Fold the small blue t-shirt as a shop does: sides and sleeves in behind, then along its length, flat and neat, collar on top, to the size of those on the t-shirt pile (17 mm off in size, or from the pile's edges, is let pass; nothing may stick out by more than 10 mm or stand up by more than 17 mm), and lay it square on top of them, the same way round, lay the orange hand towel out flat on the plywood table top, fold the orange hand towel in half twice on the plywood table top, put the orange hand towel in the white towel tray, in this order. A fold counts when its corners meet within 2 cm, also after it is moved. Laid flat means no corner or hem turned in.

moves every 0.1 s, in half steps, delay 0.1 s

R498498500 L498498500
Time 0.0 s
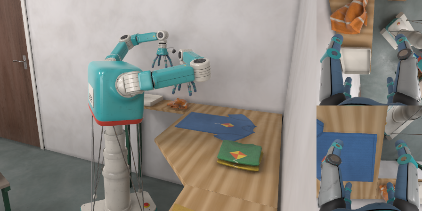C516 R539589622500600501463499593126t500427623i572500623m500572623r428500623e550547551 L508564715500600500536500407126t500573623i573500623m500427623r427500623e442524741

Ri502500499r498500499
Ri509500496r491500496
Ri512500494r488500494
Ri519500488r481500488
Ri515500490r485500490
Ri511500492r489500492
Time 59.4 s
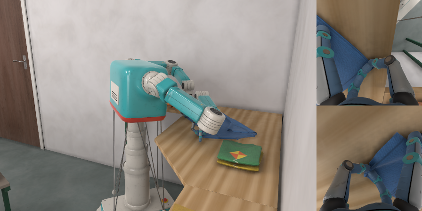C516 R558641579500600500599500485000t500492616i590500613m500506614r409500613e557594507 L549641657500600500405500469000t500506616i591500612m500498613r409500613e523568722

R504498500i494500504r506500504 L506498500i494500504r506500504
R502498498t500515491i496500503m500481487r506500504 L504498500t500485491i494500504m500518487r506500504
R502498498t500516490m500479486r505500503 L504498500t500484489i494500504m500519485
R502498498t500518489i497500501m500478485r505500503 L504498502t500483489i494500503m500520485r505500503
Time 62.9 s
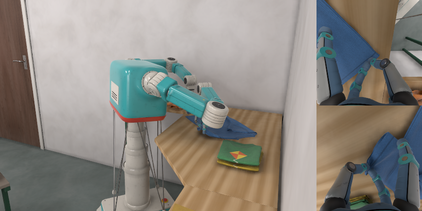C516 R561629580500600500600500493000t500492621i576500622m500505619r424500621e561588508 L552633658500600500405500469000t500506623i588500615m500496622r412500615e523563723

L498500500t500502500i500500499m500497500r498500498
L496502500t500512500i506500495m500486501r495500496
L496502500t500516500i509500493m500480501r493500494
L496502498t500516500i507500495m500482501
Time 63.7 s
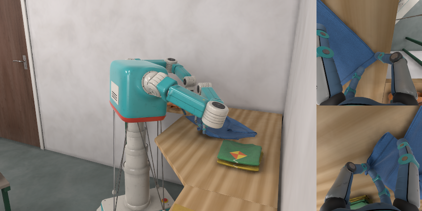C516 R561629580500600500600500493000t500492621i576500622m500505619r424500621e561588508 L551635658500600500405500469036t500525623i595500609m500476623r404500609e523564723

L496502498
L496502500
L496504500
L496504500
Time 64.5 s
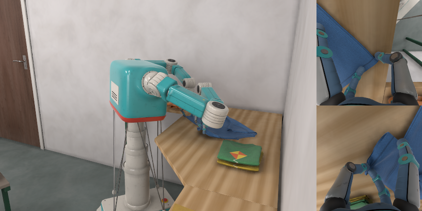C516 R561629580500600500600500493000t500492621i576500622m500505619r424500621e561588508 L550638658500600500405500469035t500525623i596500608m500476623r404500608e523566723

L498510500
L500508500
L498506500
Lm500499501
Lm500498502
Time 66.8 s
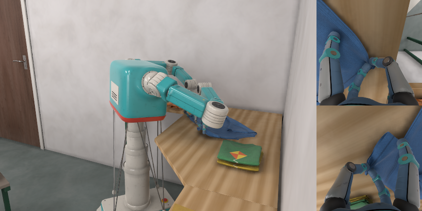C516 R561629580500600500600500493000t500492621i576500622m500505619r424500621e561588508 L554640659500600500405500469000t500508621i578500621m500496619r424500622e523567722

L500502502
Li497500501
Lt500478483m500526477
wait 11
R504490500500498500500 L502496502
R510484503 L502490502
R516478505500496500500e512476505 L504482502
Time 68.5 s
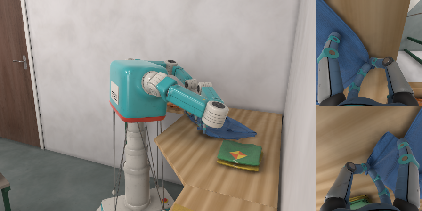C516 R562628580500600500600500494000t500492621i576500622m500505619r424500621e561588508 L554640659500600500405500469000t500508621i576500621m500496619r424500622e523567722

R522474507500492500500e516464505 L506476500
R526472507500492500500e516468507 L510474503
R526474507500492500500 L510478503
R526478507500490500500 L510480503
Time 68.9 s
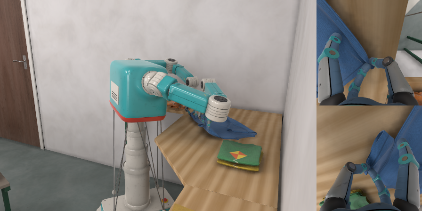C516 R568623582500600500600500500000t500492621i576500622m500505619r424500621e565581510 L556635660500600500405500469000t500508621i575500622m500496619r424500622e523564722

R528480510500490500500 L510482503
R529482510500490500500e512484509 L512484505
R531484510500488500500e513472511 L514486505
R535484510500486498500e512478509 L516488505
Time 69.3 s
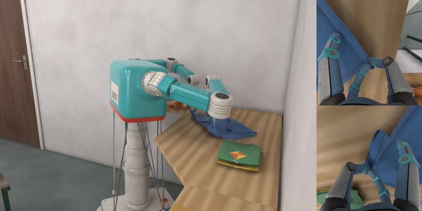C516 R573620583499600500600501507000t500492621i576500622m500505619r424500621e566579512 L559633660500600500405500469000t500508621i575500622m500496619r424500622e523563722

R537486510500486498500e511490515 L516488505500502500500
R539486512500486500500 L518488505
R539488512500484500500 L518490505
R539490512500484500500 L518492507
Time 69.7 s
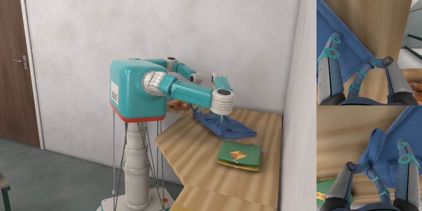C516 R582617586500600500598500518000t500492621i576500622m500505619r424500621e569576515 L563631662500600500405500469000t500508621i575500622m500496619r424500622e524562722

R541490512500484500500 L518492505500502500500
R539492512500484500500 L518492505
R537494510500486498500 L518494505
R535498510500486498500 L516496505
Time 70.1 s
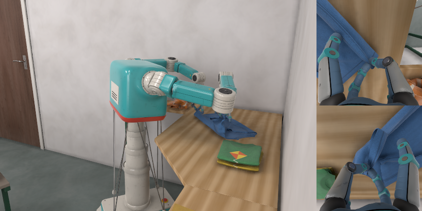C516 R592616589500600500595500531000t500492621i576500622m500505619r424500621e572576521 L568630663500600500405500470000t500508621i575500622m500496619r424500622e524562720

R535502510500486500500 L514498505
R535506510500488500500m500474477 L514500505
R535510510500488500500 L514502505
R535512510500488500500 L514502505
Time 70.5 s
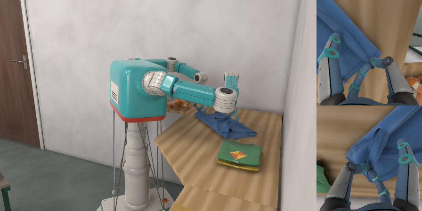C516 R599617591500600500592500539000t500492621i576500622m500505619r424500621e574576524 L571630664500600500404500470000t500508621i575500622m500496619r424500622e525562719

R533516512502488498500 L514502505
R533520510500488498500 L512504503
R531524510500488500500 L510504503
R533526510500488500500 L512506505
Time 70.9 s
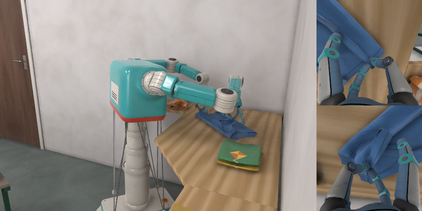C516 R608622594500600500588500548000t500492621i576500622m500505619r424500621e576578530 L574631665500600500405500470000t500508621i575500622m500496619r424500622e525564718

R533530510500488500500 L512508505
R532532508500488498500 L510510503
R530532508500490498500 L510510503
R524528505500492500500 L508508502
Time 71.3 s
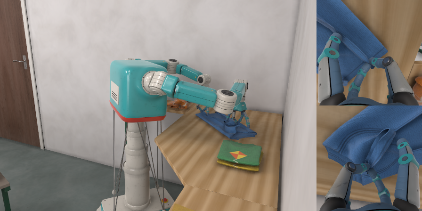C516 R615630596500600500583500555000t500492621i576500622m500505619r424500621e577581535 L577634666500600500405500470000t500508621i575500622m500496619r424500622e526565716

R518520505500494500500 L504504502
R508508502 L502500500
hold
hold
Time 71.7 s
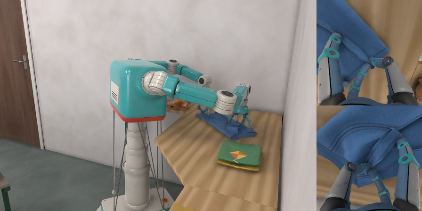C516 R618633597500600500582500557000t500492621i576500622m500505619r424500621e577582537 L578635666500600500405500470000t500508621i575500622m500496619r424500622e526566716

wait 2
R500502500 L500500500
R502506500 L502504502
R504508502 L504508502
R504506502 L506508502
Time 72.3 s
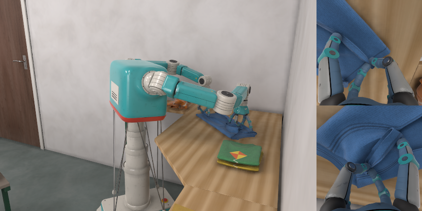C516 R618634597500600500582500557000t500492621i576500622m500505619r424500621e577583537 L578635666500600500405500470000t500508621i575500622m500496619r424500622e526566716

R504506500 L504506500
R504506500 L504506500
R502504500
hold
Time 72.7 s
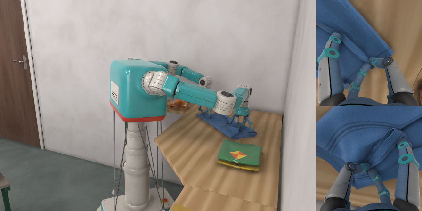C516 R619636597500600500582500557000t500492621i576500622m500505619r424500621e577584538 L579637667500600500405500470000t500508621i575500622m500496619r424500622e527568715

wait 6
Rt500517487i503500498m500478482r497500499 Lt500482487i503500499m500522483r497500498
Rt500506496i511500494m500492495r489500494 Lt500494495i512500494m500508495r490500494
Rt500494501i517500490m500507503r487500493 Lt500505501i516500491m500492503r485500491
Rt500491502i514500491m500512504r486500491 Lt500508502i514500491m500487505r485500491
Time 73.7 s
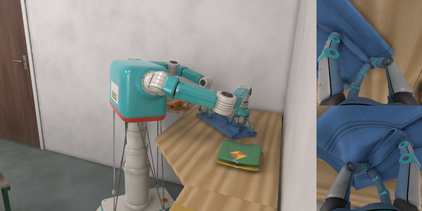C516 R620636597500600500582500557000t500491621i581500619m500505619r418500619e577584538 L580638667500600500405500470000t500509621i582500619m500496619r419500619e527568714

Rt500491503i511500492m500514505r489500492 Lt500509502i510500493m500485505r487500491
Rt500495502m500509503r492500493 Lt500506502i506500494m500491503
Ri506500495m500503501r495500496 Lt500502501m500497501
Ri503500497 Li503500498
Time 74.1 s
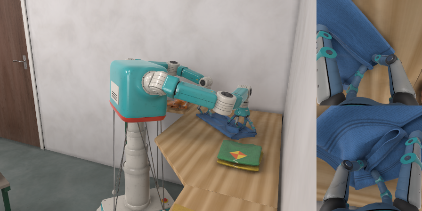C516 R620636597500600500582500557021t500483623i593500611m500517623r406500611e577584538 L580638667500600500405500470021t500517623i594500611m500483623r405500610e527568714

Rm500499500 Lt500499500i502500498
Ri501500499 Li503500497
Ri503500498
hold
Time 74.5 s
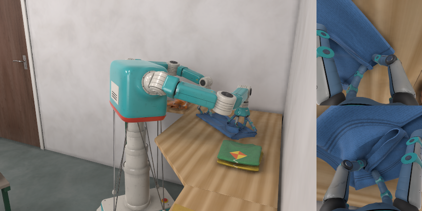C516 R620636597500600500582500557021t500483624i594500610m500517623r404500608e577584538 L580638667500600500405500470021t500517624i595500610m500483623r405500609e527568714

R500498502i502500498 L502498500
R504498504m500501500 L506498502t500501500m500499500
R510496507 L510498505
R514496509t500499500 L514496505
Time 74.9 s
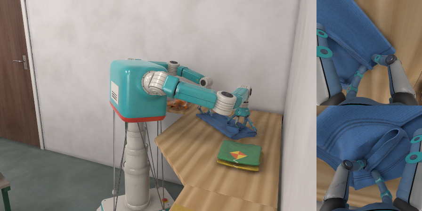C516 R620636598500600500582500557021t500483624i597500608m500517623r404500608e578584539 L580638667500600500405500470021t500517624i596500608m500483623r405500609e527568714

R513496511m500501500 L518496505t500501500m500499500
R513498511 L518496505
R514498509t500499500m500502500 L516498505t500501500m500499500
R512496509m500501500 L514498505
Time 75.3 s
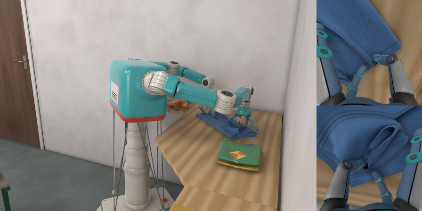C516 R624636600500600500582500557023t500482624i597500608m500518623r404500608e579583544 L585638668500600500405500470023t500518624i596500608m500482623r405500609e528569711

R510496509t500498500m500502500 L514496505t500501500m500498500
R510496507t500499500m500501500 L514496505m500499500
R510492507t500497500m500503500 L514492503t500503500m500497500
R510484509t500499500m500501500 L514484503t500501500m500499500
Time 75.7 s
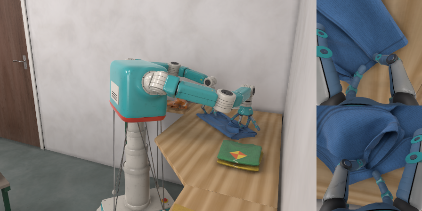C516 R626636602500600500582500557026t500480624i597500608m500519623r404500608e579583546 L588638669500600500405500470025t500519624i596500608m500481623r405500609e528569709

R508474506t500496500m500504500 L512474505t500504500m500496500
R504468504 L508468502
R498464500 L502464500
R492460496 L498462500m500498500
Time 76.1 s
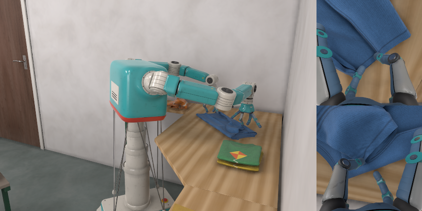C516 R628631603500600500582500557033t500476624i597500608m500523623r404500608e580580549 L591633670500600500405500470033t500523624i596500608m500477623r405500609e529566708

R482458491 L494460500
R475456489 L490458499
R467452484 L484454497
R459450484e496478462 L482450497
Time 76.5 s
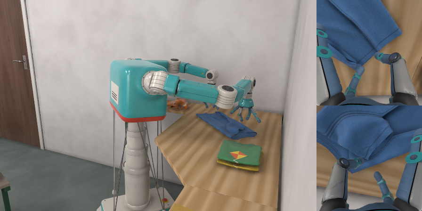C516 R624622601500600500582500557035t500476624i597500608m500524623r404500608e580577543 L589625670500600500405500470035t500524624i596500608m500476623r405500609e528561710

R461454484 L480456497
R467462484 L482466497
R478476491 L490478497
L496490498
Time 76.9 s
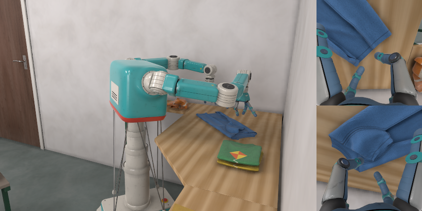C516 R617614598500600500582500558035t500476624i597500608m500524623r404500608e579574538 L586617669501600500405501470035t500524624i596500608m500476623r405500609e527557713

R498496500
hold
L498496500
R494496504500498500500 L496496504500494500500
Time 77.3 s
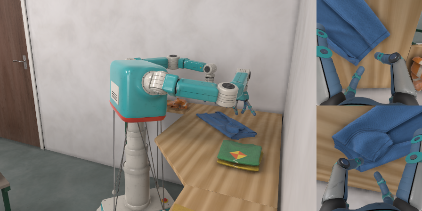C516 R616613598500600500582500557035t500476624i597500608m500524623r404500608e579573537 L585616669500600500405500470035t500524624i596500608m500476623r405500609e527557713

R489496511500494500500 L493494510500486500500
R483494523500490500500 L489492515500476500500
R478492531500486500500 L487490519500468500500
R476492535500484500500e505492518 L485490525500462500500
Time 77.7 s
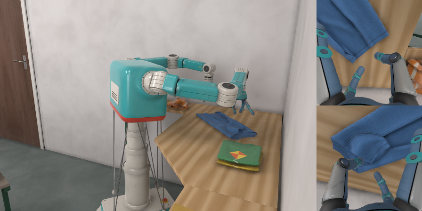C516 R614613601500600500579500562035t500476624i597500608m500524623r404500608e580573538 L584615672500600500409500458035t500524624i596500608m500476623r405500609e526556715

R474492535502484500500e507482518 L485490525500462500500
R474492535502484500500e505484516 L485490525500462500500
R474490533500484500500 L485490523500462500500
R474492533500484500500 L483490523500462500500
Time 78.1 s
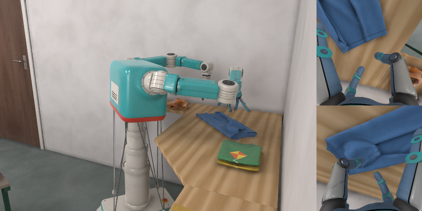C516 R608612609500600500570500571035t500476624i597500608m500524623r404500608e581571542 L581614677500600500425500434035t500524624i596500608m500476623r405500609e524555721

R474492535500484500500 L485490523500462500500
R474492535500484500500 L485490525500462500500
R476492533500484500500 L485490525500464500500
R476492533500484500500 L485490525500464500500
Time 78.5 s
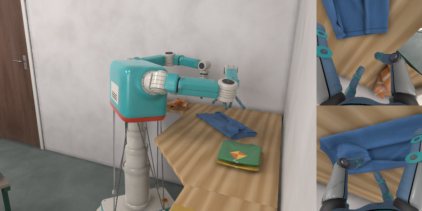C516 R602611617500600500560500580035t500476624i597500608m500524623r404500608e582571549 L578612683500600500450500414035t500524624i596500608m500476623r405500609e520553728

R474492535500484500500 L485488523500462500500
R474492535500484500500e503490526 L485488523500462500500
R474492535500486500500e503478522 L485488525500462500500
R474490533500484500500e503478524 L485490523500462500500
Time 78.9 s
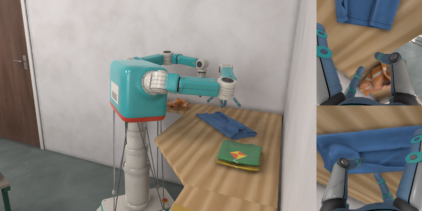C516 R598610624500600500551500586035t500476624i597500608m500524623r404500608e582570554 L575610688500600500473500404035t500524624i596500608m500476623r405500609e517551731

R474492535500484500500 L485490523500462500500
R478494529502486500500 L487490519500468500500
R483494521502490500500 L489492515500476500500
R489494511500494500500 L494494508500486500500
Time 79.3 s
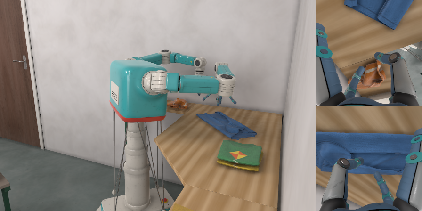C516 R593609631500600500542500591035t500476624i597500608m500524623r404500608e582567559 L573609693500600500498500400035t500524624i596500608m500476623r405500609e514550735

L496496504
hold
hold
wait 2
B500500501
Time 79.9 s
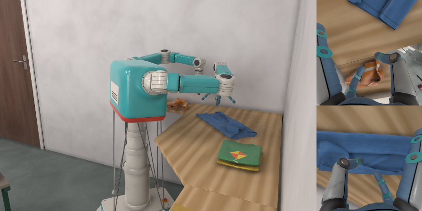C516 R592608632500600500540500592035t500476624i597500608m500524623r404500608e582567561 L572609694500600500502500400035t500524624i596500608m500476623r405500609e513549737

B499500505
B496500511
B494500520
B492501527
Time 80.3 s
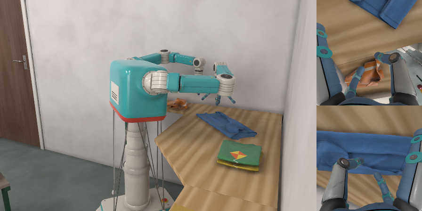C516 R592609633500600500539500592035t500476624i597500608m500524623r404500608e583567562 L571609695500600500503500400035t500524624i596500608m500476623r405500609e511549737

R498498502 B490501534
L498498500 B488502542
B486503549
R498496500 B484505556
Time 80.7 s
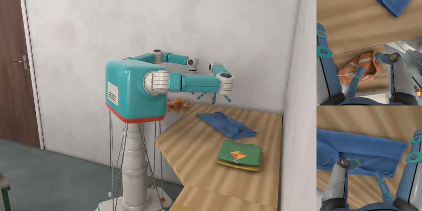C516 R586609641500600500531500595035t500476624i597500608m500524623r404500608e584567569 L560609701500600500512500401035t500524624i596500608m500476623r405500609e497549737

L498498500 B482506567
B481507578
R498498502 B479508588
R500498504 L500498502 B477510595
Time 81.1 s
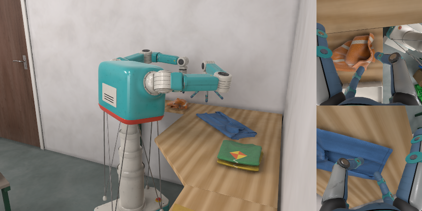C516 R575608654500600500516500599035t500476624i597500608m500524623r404500608e583567585 L539609709501600500527500404035t500524624i596500608m500476623r405500609e468550735

L498496500500498500500 B476511601
B474514605
L498498500 B473516606
B473519608
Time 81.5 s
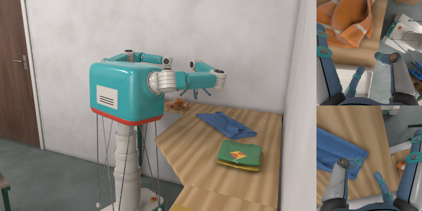C516 R560608669500600500497500600035t500476624i597500608m500524623r404500608e581567601 L514608716501600500546500411035t500524624i596500608m500476623r405500609e442549729

R498498500 B472521610
B471524611
B471526611
R500498500 L500498500 B472530608
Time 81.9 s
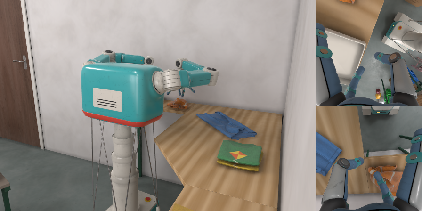C516 R537608684500600500472500596035t500476624i597500608m500524623r404500608e575567623 L481609718501600500566500425035t500524624i596500608m500476623r405500609e408550713

B472532610
B473535608
B474538604
B477541599
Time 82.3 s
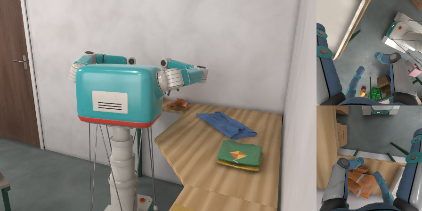C516 R508608693500600500448500585035t500476624i597500608m500524623r404500608e559567646 L446609711501600500584499446035t500524624i596500608m500476623r405500609e374550683

B480543596
B484545592
B487547588
B488548584
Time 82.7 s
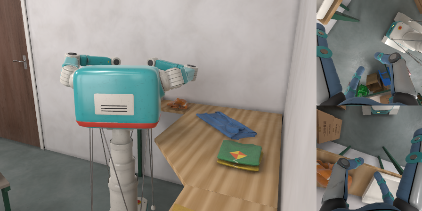C516 R489608694500600500434500575035t500476624i597500608m500524623r404500608e549567655 L424608701501600500592500461035t500524624i596500608m500476623r405500609e361550665

B490550577
B492552571
B494554565
B495555559
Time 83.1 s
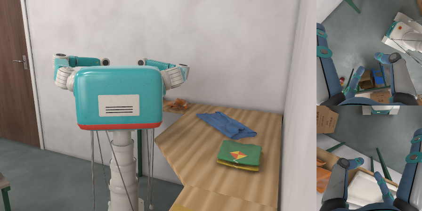C516 R471608694500600500422500563035t500476624i597500608m500524623r404500608e536567667 L406609690501600500597500476035t500524624i596500608m500476623r405500609e348550643

B496556550
R502496498 B498558538
L504496498 B500559528
B500560512
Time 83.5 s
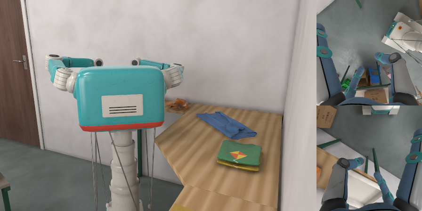C516 R459608694500600500416500554035t500476624i597500608m500524623r404500608e525567676 L394608683500600500599500488035t500524624i596500608m500476623r405500609e342549629

R500500502 L500500504500502500500 B494562488
B480561498
B466556530
R489490487 L489494487 B458555534
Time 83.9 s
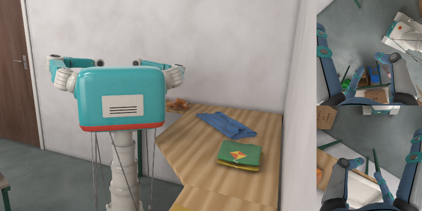C516 R466609691500600499418500558035t500476624i597500608m500524623r404500608e532567666 L401609683500600500598500482035t500524624i596500608m500476623r405500609e346549632

B450554535
B444553537
B439552537
L498496496 B435551538
